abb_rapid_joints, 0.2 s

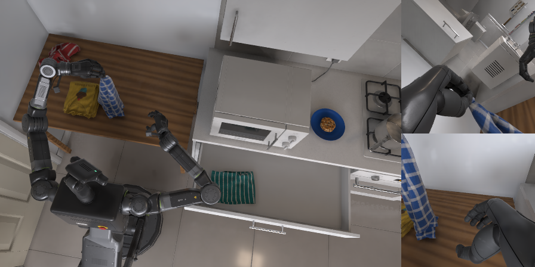R joints 114 76 -84 128 81 -47 75, 479 -179 1035, 17 65 -74, 98 -6 18, 47, tips 15 16 124, 21 78 126, 4 78 126, -13 78 122, -28 80 109. L joints 107 25 -45 62 116 -71 -40, 600 51 1218, 23 -60 -77, -9 77 -63, 0, tips 15 -51 119, 17 -57 125, 3 -53 124, -12 -49 122, -27 -52 109. Torso joints 178. Base. Camera -52 -452 2441, 34 0 -94, 14 -99 5
T_ROB_R: MoveAbsJ [114.3,75.8,-83.8,127.7,81.1,-46.9,75.2], vmax, fine, tool0;
T_ROB_R: g_MoveTo 47.2;
T_ROB_R: Set_thumb [15.0,15.8,124.0];
T_ROB_R: Set_index [21.2,78.0,125.9];
T_ROB_R: Set_middle [4.2,78.0,125.6];
T_ROB_R: Set_ring [-12.6,77.9,122.0];
T_ROB_R: Set_little [-27.7,80.1,109.0];
T_ROB_L: MoveAbsJ [106.6,25.3,-45.2,62.0,116.0,-70.6,-39.5], vmax, fine, tool0;
T_ROB_L: g_MoveTo 0.0;
T_ROB_L: Set_thumb [14.8,-51.2,119.2];
T_ROB_L: Set_index [17.0,-57.2,125.4];
T_ROB_L: Set_middle [3.1,-52.6,123.5];
T_ROB_L: Set_ring [-12.4,-49.4,121.9];
T_ROB_L: Set_little [-27.3,-52.0,109.1];
Set_torso [178.2];
Set_base [0.0,0.0,0.0];

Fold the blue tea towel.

T_ROB_R: MoveAbsJ [110.7,76.6,-84.8,127.0,84.5,-42.5,72.8], vmax, fine, tool0;
T_ROB_R: Set_thumb [14.8,15.4,124.0];
T_ROB_R: Set_index [21.4,78.5,126.4];
T_ROB_R: Set_middle [3.9,78.4,125.7];
T_ROB_R: Set_ring [-12.7,78.1,122.1];
T_ROB_L: MoveAbsJ [105.2,24.9,-44.7,63.4,118.6,-76.1,-40.9], vmax, fine, tool0;
T_ROB_L: Set_thumb [19.6,-72.6,106.4];
T_ROB_L: Set_index [19.9,-35.7,115.9];
T_ROB_L: Set_middle [4.6,-46.3,120.6];
T_ROB_L: Set_little [-27.4,-52.0,109.1];
